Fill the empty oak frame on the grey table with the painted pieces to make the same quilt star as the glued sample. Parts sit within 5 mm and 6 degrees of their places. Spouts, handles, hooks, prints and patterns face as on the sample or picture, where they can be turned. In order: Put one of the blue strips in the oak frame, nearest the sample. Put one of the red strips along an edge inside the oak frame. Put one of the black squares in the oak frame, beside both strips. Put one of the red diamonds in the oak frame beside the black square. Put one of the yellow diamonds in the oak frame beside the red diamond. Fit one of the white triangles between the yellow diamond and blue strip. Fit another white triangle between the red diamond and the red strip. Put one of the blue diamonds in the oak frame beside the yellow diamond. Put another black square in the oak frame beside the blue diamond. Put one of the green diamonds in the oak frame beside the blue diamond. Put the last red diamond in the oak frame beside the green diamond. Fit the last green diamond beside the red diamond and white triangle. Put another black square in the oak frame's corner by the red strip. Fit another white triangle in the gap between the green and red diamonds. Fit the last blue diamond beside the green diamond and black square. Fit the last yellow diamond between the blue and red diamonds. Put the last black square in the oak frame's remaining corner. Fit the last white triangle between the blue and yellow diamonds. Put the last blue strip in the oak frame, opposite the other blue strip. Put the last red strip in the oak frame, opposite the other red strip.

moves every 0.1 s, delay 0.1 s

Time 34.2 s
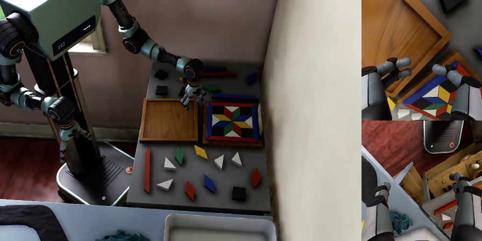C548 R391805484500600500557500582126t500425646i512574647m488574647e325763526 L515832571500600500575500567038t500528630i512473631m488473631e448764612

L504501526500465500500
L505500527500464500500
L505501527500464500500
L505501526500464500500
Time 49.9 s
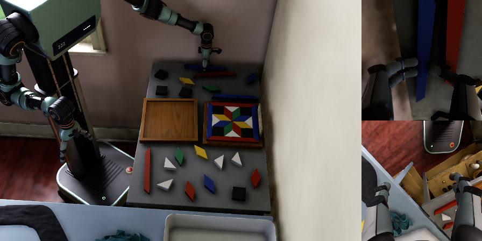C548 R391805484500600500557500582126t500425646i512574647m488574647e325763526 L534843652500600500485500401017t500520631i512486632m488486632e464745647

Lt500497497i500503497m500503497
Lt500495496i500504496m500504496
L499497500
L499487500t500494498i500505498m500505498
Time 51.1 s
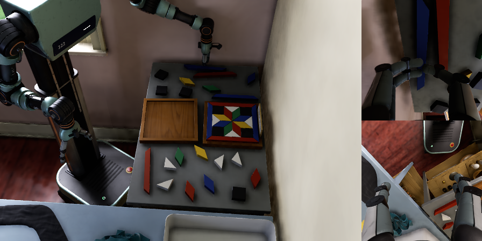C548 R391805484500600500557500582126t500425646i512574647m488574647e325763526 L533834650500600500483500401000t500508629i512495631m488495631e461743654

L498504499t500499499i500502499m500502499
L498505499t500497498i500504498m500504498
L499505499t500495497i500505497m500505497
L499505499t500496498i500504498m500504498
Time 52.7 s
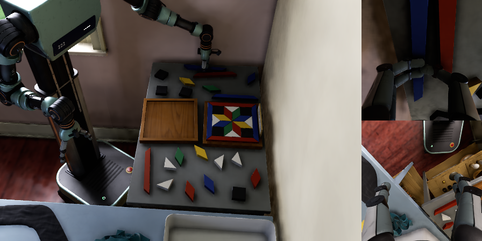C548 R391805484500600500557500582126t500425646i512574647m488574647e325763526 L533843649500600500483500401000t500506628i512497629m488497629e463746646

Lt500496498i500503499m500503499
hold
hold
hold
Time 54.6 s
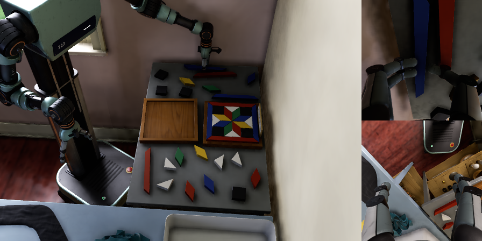C548 R391805484500600500557500582126t500425646i512574647m488574647e325763526 L533840651500600500483500401029t500525630i512479631m488479631e462745650

hold
hold
hold
hold
hold
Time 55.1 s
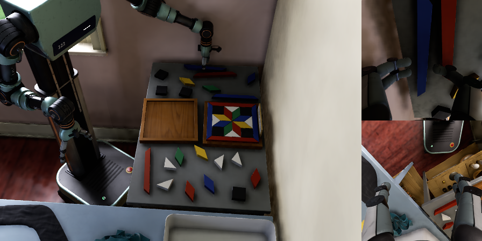C548 R391805484500600500557500582126t500425646i512574647m488574647e325763526 L533839651500600499483499401038t500529629i512473630m488473630e462744651

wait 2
L499503501500498500500t500497500
L499507502501497500500t500495499i500502499m500502499
L499506501t500496500i500503500m500503500
L499502501t500498500i500501500m500501500
L499504500500500499500t500498499i500502499m500502499
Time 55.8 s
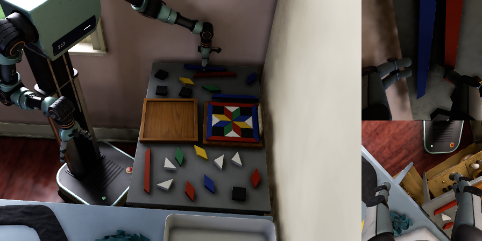C548 R391805484500600500557500582126t500425646i512574647m488574647e325763526 L533842652500600500485500401032t500525629i512475630m488475630e463745648

L499508500t500496498i500503499m500503499
L498508499t500500501i500501501m500501501
Lt500501501i500501501m500501501
L499501500t500503502i500499501m500499501
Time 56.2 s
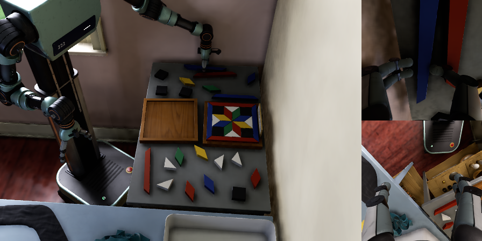C548 R391805484500600500557500582126t500425646i512574647m488574647e325763526 L533844651500600500486500401028t500522628i512477630m488477630e464746646

hold
Lt500503501
hold
L499498499t500506501i500497500m500497500
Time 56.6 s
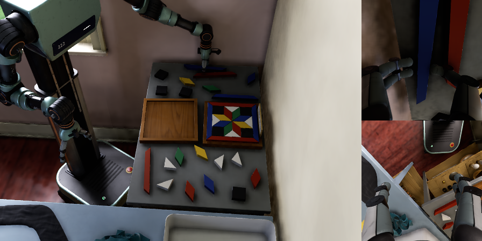C548 R391805484500600500557500582126t500425646i512574647m488574647e325763526 L533845652500600500485500401031t500524629i512476631m488476631e464746646

L499490499t500507501
L499482500i500497500m500497500
L499483500t500501500
Lt500499500
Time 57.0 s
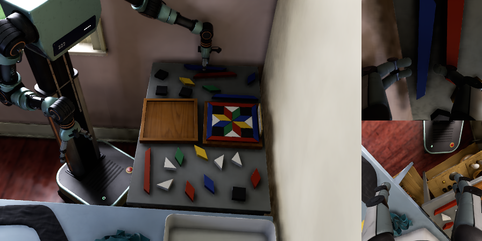C548 R391805484500600500557500582126t500425646i512574647m488574647e325763526 L533840652501600500485500401040t500530630i512473631m488473631e462745650

Lt500498500
hold
hold
hold
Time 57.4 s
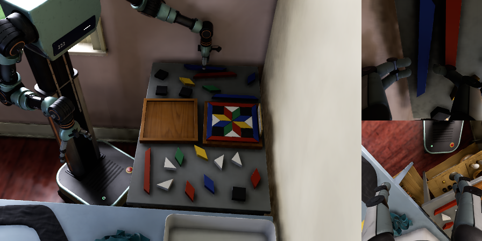C548 R391805484500600500557500582126t500425646i512574647m488574647e325763526 L533840652500600500485500401038t500529630i512473631m488473631e462745650

L498498499
hold
hold
L499498500
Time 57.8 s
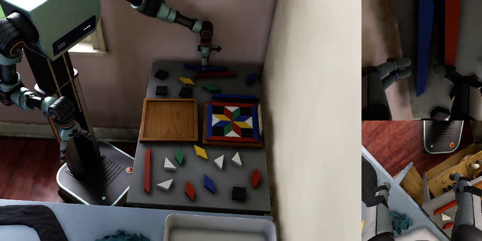C548 R391805484500600500557500582126t500425646i512574647m488574647e325763526 L533840651500600500485500401038t500528630i512473631m488473631e462745651

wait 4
L499506500t500495500i500505500m500505500
L499513500
L499514500i500505500m500505500
L499508500500501500500t500497499i500505500m500505500
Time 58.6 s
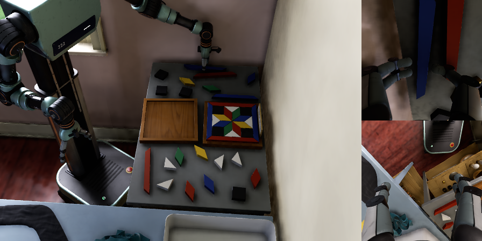C548 R391805484500600500557500582126t500425646i512574647m488574647e325763526 L533844652500600500485500401030t500524630i512477631m488477631e464746647

Li500505500m500505500
L499500500500500500500t500498500i500505500m500505500
Lt500497500i500505500m500505500
Lt500501500i500505500m500505500
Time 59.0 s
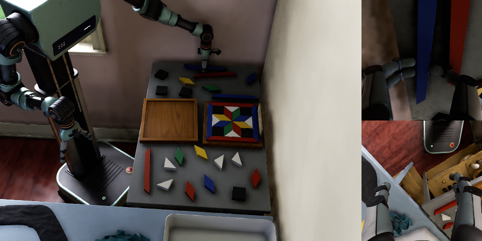C548 R391805484500600500557500582126t500425646i512574647m488574647e325763526 L533845651500600500485500401023t500522630i512482631m488482631e465746645

Lt500502500i500505500m500505500
Lt500499499i500501499m500501499
Lt500496499i500501499m500501499
Lt500493497i500501498m500501498
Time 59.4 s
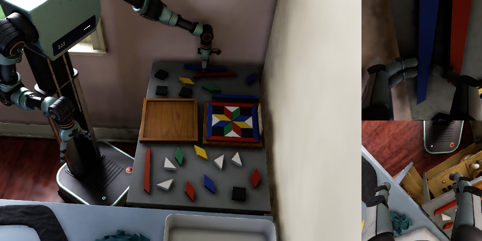C548 R391805484500600500557500582126t500425646i512574647m488574647e325763526 L533845652500600500485500401021t500523629i512485631m488485631e465746645

Li500502498m500502498
Lt500494498i500505498m500505498
hold
L499496500
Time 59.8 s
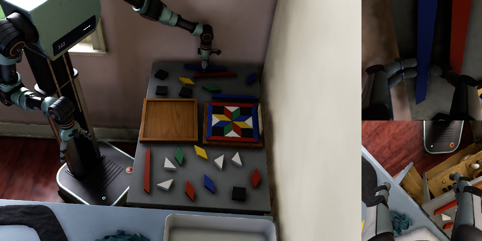C548 R391805484500600500557500582126t500425646i512574647m488574647e325763526 L533845652500600500485500401019t500520629i512484630m488484630e465746645

L499487500
L499476500
L497470496500503500500
L493472490500506500500
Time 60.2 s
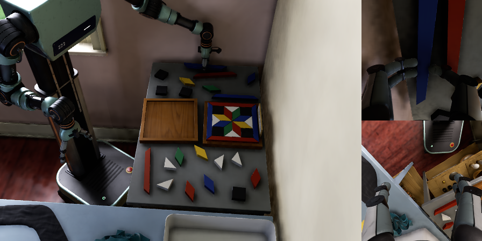C548 R391805484500600500557500582126t500425646i512574647m488574647e325763526 L533839652500600500485500401019t500521629i512485630m488485630e461744652

L487481478500513500500
L482490466500519500500
L477495455500526500500
L474496448500531500500
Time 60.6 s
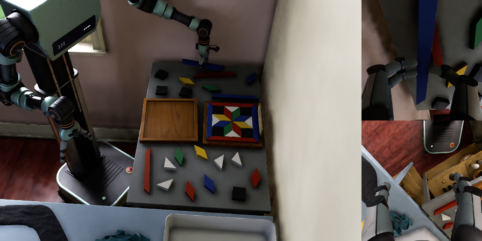C548 R391805485500600500557500582126t500425646i512574647m488574647e325763526 L528833641500600500465501407019t500521629i512485630m488485630e455744657

L472497445499533501500
L472498446499533501500
L471500444500533500500
L472501447500531500500
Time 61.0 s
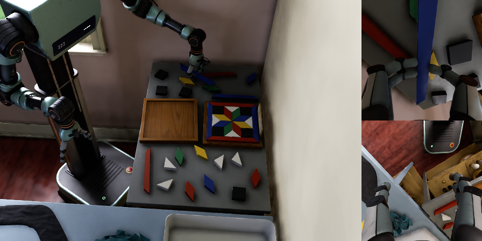C548 R391805484500600500557500582126t500425646i512574647m488574647e325763526 L517832619500600500426500432019t500521629i512485630m488485630e447752652

L475501450499529500500
L480501459499525500500
L485502470500518500500
L490501482500511500500
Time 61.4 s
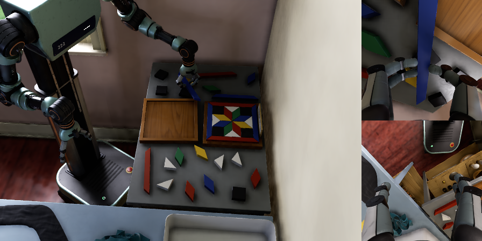C548 R391805484500600500557500582126t500425646i512574647m488574647e325763526 L507833600500600500406500465019t500521629i512485630m488485630e441760641

L495500492
L498499498
hold
hold
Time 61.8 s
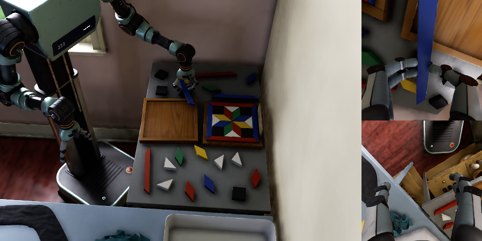C548 R391805484500600500557500582126t500425646i512574647m488574647e325763526 L506833597500600500404500472019t500521629i512485630m488485630e440761640

B500500499
B501501490
B503502474
B505503456
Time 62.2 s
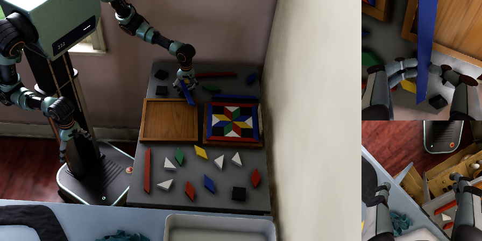C548 R389805484500600500558500581126t500425646i512574647m488574647e324763527 L506833595500600500404500473019t500521629i512485630m488485630e442761638

B506504442
B507505434
B507505432
B506504438
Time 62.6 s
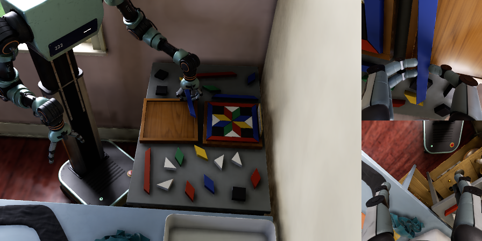C548 R378805482500600500571500571126t500425646i512574647m488574647e321763536 L511833572500600500401500489019t500521629i512485630m488485630e456761624

B505504449
B504503465
B502501484
hold
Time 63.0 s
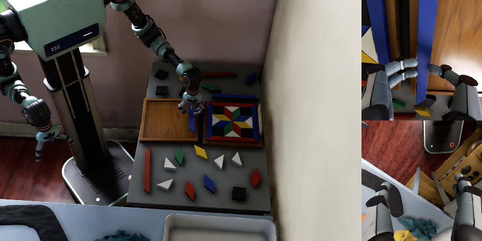C548 R369805482500600500579500561126t500425646i512574647m488574647e319763542 L513833554500600500400500502019t500521629i512485630m488485630e463761615

hold
hold
hold
hold
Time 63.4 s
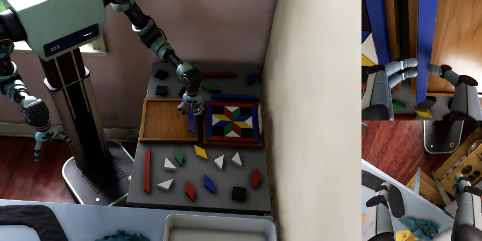C548 R368805482500600500579500561126t500425646i512574647m488574647e319763542 L512833554500600500400500502019t500521629i512485630m488485630e463761615

hold
hold
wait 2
L499500502
L500501503
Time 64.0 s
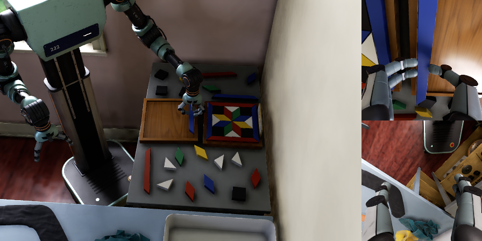C548 R369805482500600500579500561126t500425646i512574647m488574647e319763542 L512833554500600500400500502019t500521629i512485630m488485630e463761615

L500503504
L500504502501500500500
L499505501
L499505500501500500500
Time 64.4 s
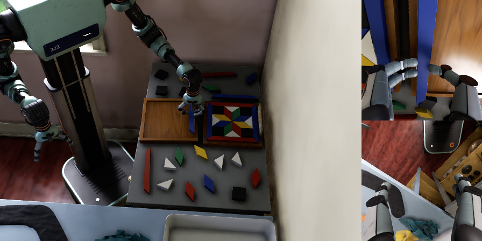C548 R369805482500600500579500561126t500425646i512574647m488574647e319763542 L513836555500600501400500502019t500521629i512485630m488485630e463761614

L498505500501500500500
L499505500502500500500
L499505500
L499505500502500499500
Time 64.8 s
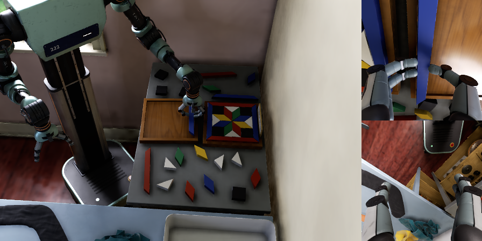C548 R369805482500600500579500561126t500425646i512574647m488574647e319763542 L513838555500600503400500502019t500521629i512485630m488485630e462762612

L499503499t500494497i500503499m500503499
L500501497
L500501496499500500500
L500502498497500500500
